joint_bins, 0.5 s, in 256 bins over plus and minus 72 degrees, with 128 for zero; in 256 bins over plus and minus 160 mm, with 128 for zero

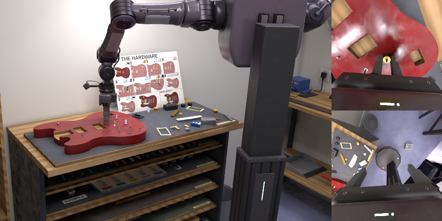R joints 158 53 -121 141 -77 44 -157, 305 -190 439, 0 1 -100, -51 -86 0, 110. L joints 61 94 -104 89 -47 2 -17, 276 573 74, -1 0 -100, 97 -23 -1, 19. Torso joints 916. Base. Camera -1466 696 714, 92 -21 -32, -20 -98 5

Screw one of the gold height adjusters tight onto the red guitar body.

128 128 128 128 128 128 128 255 120 128 136 128 129 128 23 0 128 128 128 128
